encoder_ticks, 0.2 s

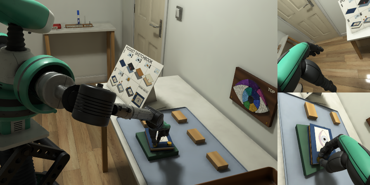R joints 46 108 -66 119 -78 22 164, 397 -417 77, 1 0 -100, 93 36 1, 2, tips 13 39 123, 23 54 124, 6 59 125, -11 43 56, -22 42 51. L joints 7 76 51 113 84 -104 12, 383 457 387, 0 0 -100, -100 0 0, 96, tips 15 12 123, 21 -106 124, 4 -106 125, -13 -107 122, -28 -104 102. Torso joints 223. Base. Camera -329 -978 771, 66 60 -45, 69 -72 3
2566,3280,1299,3399,1159,2302,3909,2,13,39,123,23,54,124,6,59,125,-11,43,56,-22,42,51,2124,2911,2623,3331,3002,866,2184,96,15,12,123,21,-106,124,4,-106,125,-13,-107,122,-28,-104,102,223,0,0,2048

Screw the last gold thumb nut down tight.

2566,3281,1298,3399,1160,2301,3908,0,16,43,121,22,53,124,6,55,123,-11,43,56,-22,42,51,2124,2911,2623,3331,3003,866,2185,96,15,12,123,21,-106,124,4,-106,125,-13,-107,122,-28,-104,102,222,0,0,2048
